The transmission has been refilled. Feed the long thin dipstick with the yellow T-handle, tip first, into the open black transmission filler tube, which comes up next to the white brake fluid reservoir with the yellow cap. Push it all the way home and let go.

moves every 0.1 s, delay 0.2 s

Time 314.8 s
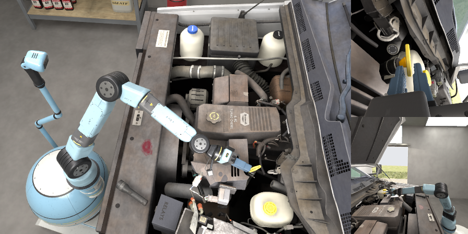C556 R577773368589524462511406467016e433731446

R480466509
R482463507
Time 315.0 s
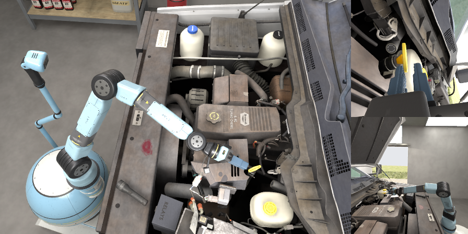C556 R573769369589524462511406467016e428728446

R486465506
R489469505
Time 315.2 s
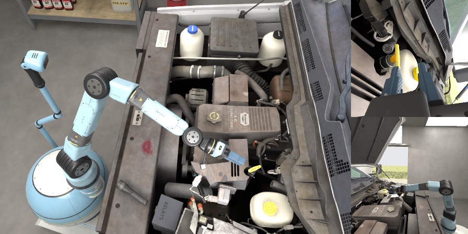C556 R569762371589524462511406467033e420724444

R491474504
R495484502
